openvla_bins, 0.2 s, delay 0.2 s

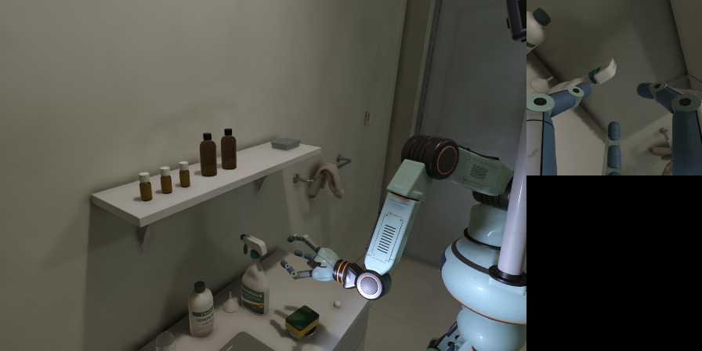R 87 231 996, -78 -17 60, 53 -70 49, 66, tips 0 -41 147, 35 21 147, -35 20 146. Camera 809, 1 -95 -33

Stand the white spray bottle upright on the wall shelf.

127 128 128 128 128 128 119 128 128 128 128 128 128 128 128 128
